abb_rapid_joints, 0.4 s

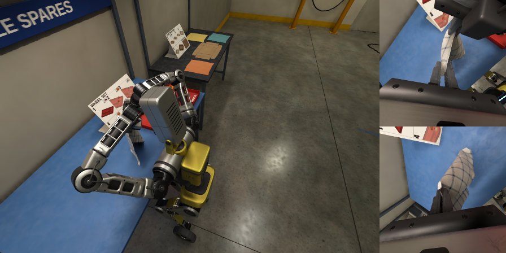R joints 141 36 -91 111 -61 80 137, 356 -50 300, 40 28 -87, -74 -47 -49, 3. L joints 138 28 -74 112 -66 96 31, 303 35 327, 50 -17 -85, -79 -50 -36, 11. Torso joints 312. Base. Camera -219 475 1005, 25 -63 -74, -93 -37 0
T_ROB_R: MoveAbsJ [141.0,35.7,-91.0,110.6,-60.9,80.2,136.8], vmax, fine, tool0;
T_ROB_R: g_MoveTo 2.8;
T_ROB_L: MoveAbsJ [137.7,28.1,-73.5,112.4,-65.5,96.1,30.8], vmax, fine, tool0;
T_ROB_L: g_MoveTo 10.8;
Set_torso [311.6];
Set_base [0.0,0.0,0.0];

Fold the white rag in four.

T_ROB_R: MoveAbsJ [136.3,34.7,-91.3,111.5,-62.6,76.6,132.0], vmax, fine, tool0;
T_ROB_R: g_MoveTo 2.5;
T_ROB_L: MoveAbsJ [137.6,28.3,-75.6,114.2,-65.3,96.6,36.8], vmax, fine, tool0;
T_ROB_L: g_MoveTo 5.5;
Set_base [0.1,0.0,0.0];
